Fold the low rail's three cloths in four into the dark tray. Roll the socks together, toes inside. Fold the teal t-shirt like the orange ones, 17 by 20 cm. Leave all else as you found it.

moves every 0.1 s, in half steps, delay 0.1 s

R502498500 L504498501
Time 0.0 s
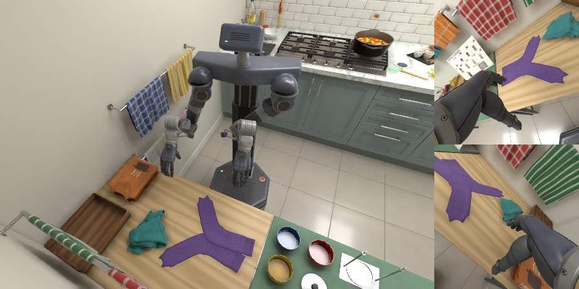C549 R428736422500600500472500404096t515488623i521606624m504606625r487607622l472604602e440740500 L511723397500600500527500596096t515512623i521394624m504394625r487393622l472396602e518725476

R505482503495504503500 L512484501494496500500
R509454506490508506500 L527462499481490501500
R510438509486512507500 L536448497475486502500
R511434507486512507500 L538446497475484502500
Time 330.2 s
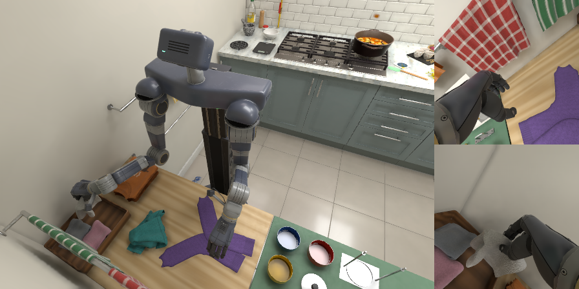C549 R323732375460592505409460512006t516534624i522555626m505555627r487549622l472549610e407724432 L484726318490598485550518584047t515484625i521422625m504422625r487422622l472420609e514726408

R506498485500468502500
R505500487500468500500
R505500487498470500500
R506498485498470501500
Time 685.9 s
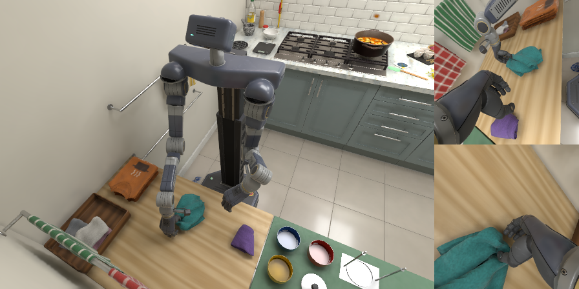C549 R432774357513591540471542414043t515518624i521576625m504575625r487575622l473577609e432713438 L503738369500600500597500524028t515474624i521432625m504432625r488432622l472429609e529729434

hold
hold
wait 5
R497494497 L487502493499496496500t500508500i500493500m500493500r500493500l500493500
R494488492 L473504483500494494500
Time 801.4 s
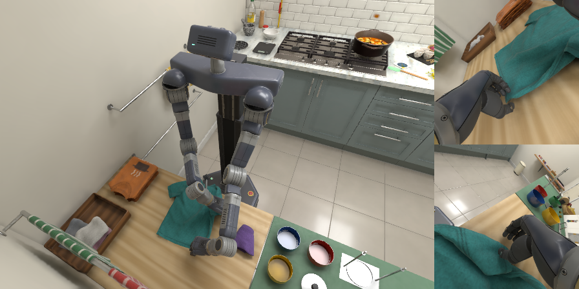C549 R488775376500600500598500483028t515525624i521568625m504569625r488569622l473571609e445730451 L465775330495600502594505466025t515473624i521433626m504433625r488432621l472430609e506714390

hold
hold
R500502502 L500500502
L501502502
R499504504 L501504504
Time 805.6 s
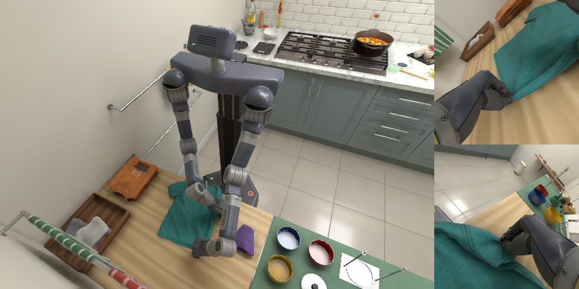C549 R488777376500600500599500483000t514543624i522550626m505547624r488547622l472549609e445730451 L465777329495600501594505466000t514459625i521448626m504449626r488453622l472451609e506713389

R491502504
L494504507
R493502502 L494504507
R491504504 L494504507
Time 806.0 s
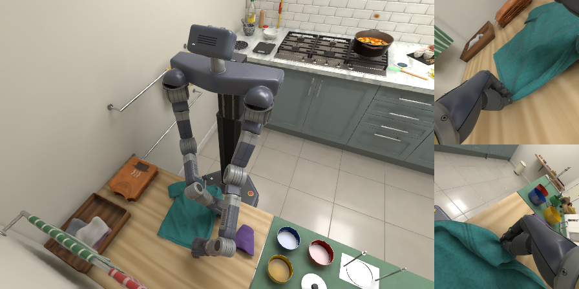C549 R487777376500600500599500483000t514543624i522550626m505547624r488547622l472549609e445730452 L464778330495600501594505466000t514459625i520448626m504449626r488453622l472451609e506713389

R491504504 L494506507
R493502504
L499504506
L499504506
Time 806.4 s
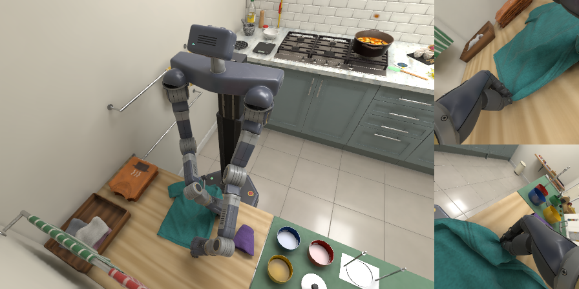C549 R485777376500600500598500483000t514543624i522550626m505547624r488547622l472549609e444730452 L463778330495600501594505466000t514459625i520448626m504449626r488453622l472451609e506713389

hold
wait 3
R499496506500502500500 L499502506500500498500
R498488508500502498500 L496498507499500496500
R498482510499502496500 L494496507499500496500
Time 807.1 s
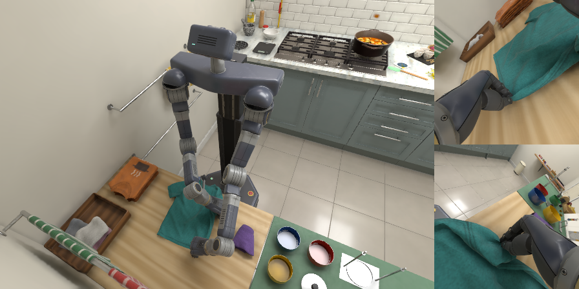C549 R485777377500600500598500482000t514543624i522550626m505547624r488547622l472549609e444731453 L463777330495600501594505466000t514459625i520448626m504449626r488453622l472451609e505714389

R498480510499504496500 L497492505499502496500
R498482510499504498500 L497490505499502496500
R498482510499504498500 L495490505497500495500
R496480509499506496500 L495490505498500493500
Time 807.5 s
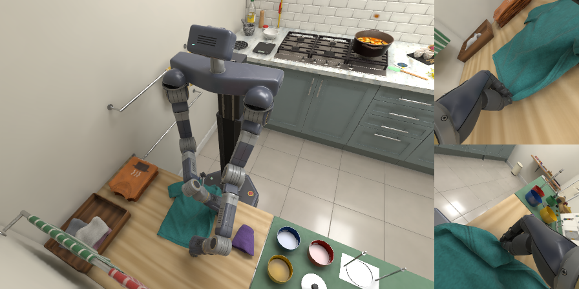C549 R485773378502600499598498480000t514543624i522550626m505547624r488547622l472549609e444732455 L462776331499600501594501465000t514459625i520448626m504449626r488453622l472451609e504714390

R493480511499508496500 L495492505498500493500
R491480510499510496500 L493490504496500493500
R491480510499510496500 L493492504496500491500
R491480512499508496500 L495492505496500491500
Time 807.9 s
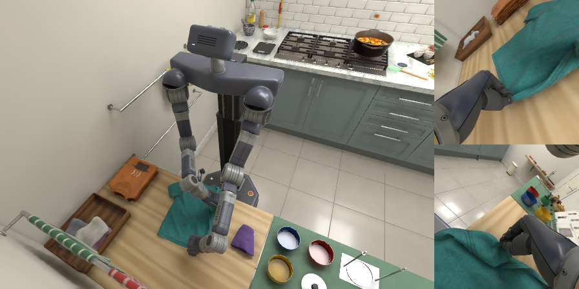C549 R484769380505600498596494474000t514543624i522550626m505547624r488547622l472549609e443733458 L461775331504600499594496465000t514459625i520448626m504449626r488453622l472451609e503714392

R491480510499508496500 L495492505496500491500
R493482511499508496500 L495492505496500491500
R493482511499508496500 L495492505498500493500
R494488507 L497494503
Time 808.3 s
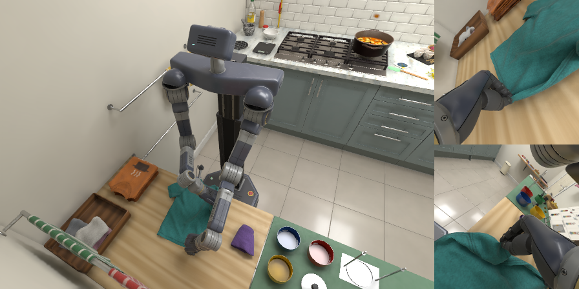C549 R482765382509600497594491468000t514543624i522550626m505547624r488547622l472549609e442734462 L460773332512599496593488465000t514459625i520448626m504449626r488453622l472451609e501714393

R499496504500502500500
R501500502
hold
hold
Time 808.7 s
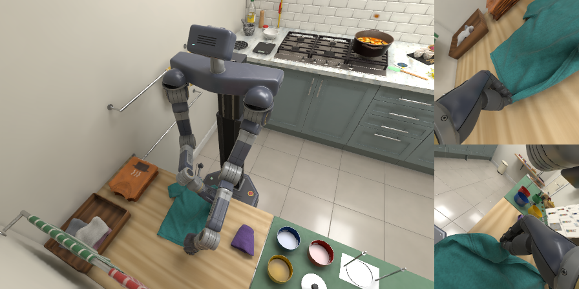C549 R481763383510599497593490466000t514543624i522550626m505547624r488547622l472549609e442735463 L460773332513599496593486465000t514459625i520448626m504449626r488453622l472451609e501714393

hold
hold
R501498502
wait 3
R496490507499506498500 L495496505497500495500
R492480515498512493500 L490494506494498490500
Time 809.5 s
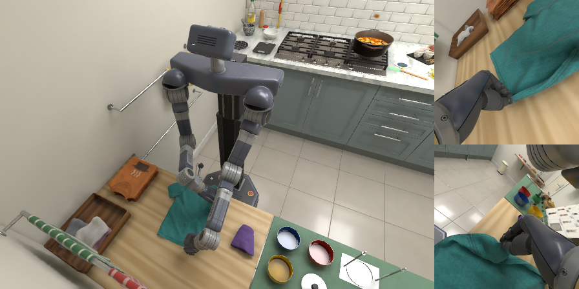C549 R481763383510599497593490465000t514543624i522550626m505547624r488547622l472549609e442735463 L460773332513599496593486465000t514459625i520448626m504449626r488453622l472451609e501714393

R491474518496514493500 L490492506495500488500
R491474518496514493500 L490492506495500488500
R491476518498514493500 L490490506495500488500
R492478516497514495500 L490492506497500489500
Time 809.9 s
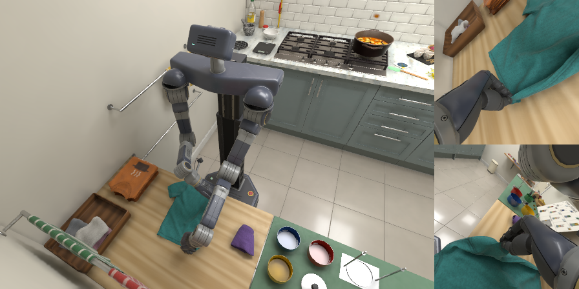C549 R480758386515599492588484456000t514543624i522550626m505547624r488547622l472549609e441736470 L457771332522597492591477467000t514459625i520448626m504449626r488453622l472451609e499714394

R492476516497514495500 L491492504496500491500
R490478516498514493500 L493494504494500490500
R485490517496512493500 L490496506496500491500
R481504518495512495500 L490498506496500491500
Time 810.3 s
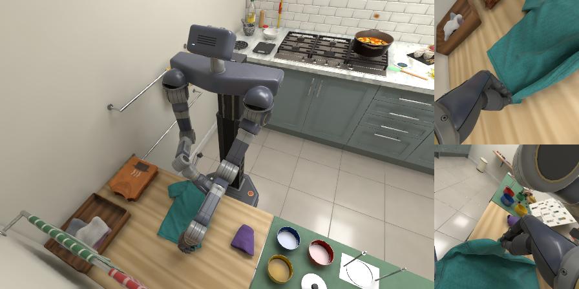C549 R477753389518598488582478447000t514545624i522550626m505547624r488547622l472549609e441737476 L456770333530595489589468467000t514459625i520448626m504449626r488453622l472451609e497713394

R480510515495512495500 L490500506496500491500
R480510515495512495500 L490500506496500493500
R480508515495512495500 L491500504496500493500
R481508518495512495500 L492500506498500491500
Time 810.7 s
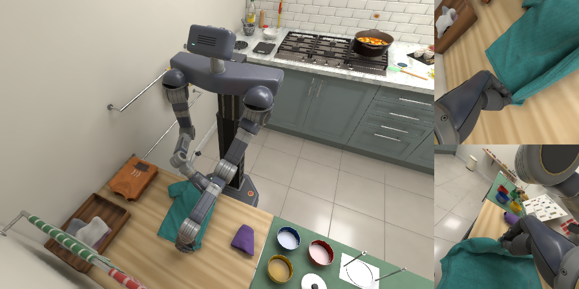C549 R473755392521596483576473441000t514545624i523550626m505547624r488547622l472549609e440737485 L454770334536592486587462468000t514459625i520448626m504449626r488453622l472451609e495711394

R481508518495514495500 L492500506498500491500
R480510515495514495500 L491500504496500493500
R480508515495512495500 L491502504496498493500
R481510516495512495500 L492502506496500491500
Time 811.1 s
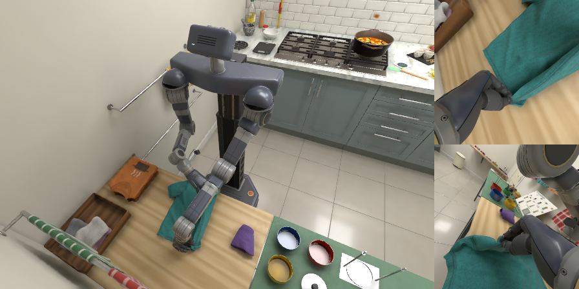C549 R468757395523595477568468435000t514545623i523550626m505547625r488546622l472549609e439736495 L452770334542589484584455469000t514459625i520448626m504449626r488453622l472451609e494709394

R484512513497510495500 L493500504498500493500
R487514511497508497500 L495502505497500495500
R489516510497508497500 L495504503497500495500
R489518510497508497500 L495502503497500495500
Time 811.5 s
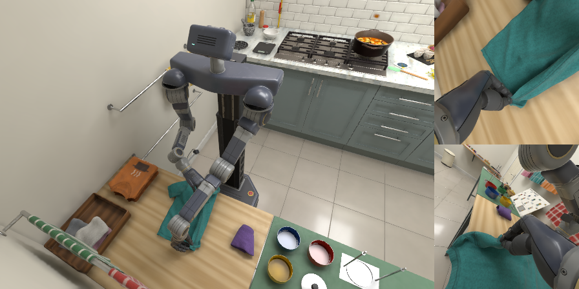C549 R465760398525593473562464431000t514545623i523550626m505548625r488546622l472549609e439735502 L450771335547587483582450470000t513459625i520448626m504449626r488453622l472451609e492708393

R488518507495508497500 L495500503498500493500
R489516510495506497500 L497502505
R489516510497506497500 L497504505499500496500
R490516508497508497500 L495504505497500495500
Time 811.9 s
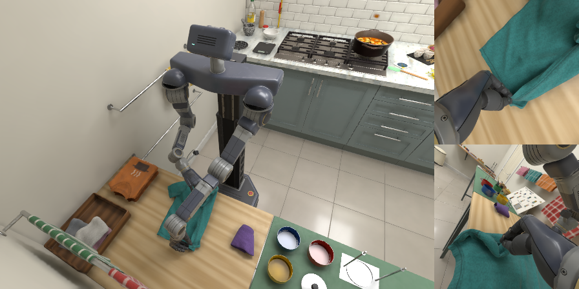C549 R462764399526591469557459429000t514547623i522549625m505548625r488546622l472549609e439733508 L449772335550585482579447471000t513459625i520448626m504449626r488453622l472451609e490705393

R487516509495508497500 L495502503497500495500
R489516510495508497500t501501500i498498499m499500500r500504500l501504500 L497502503498500493500
R489518510497508497500 L495502503498500493500
R490516508496506499500t502508497i498494497m500498499l500503500 L495502505497500495500
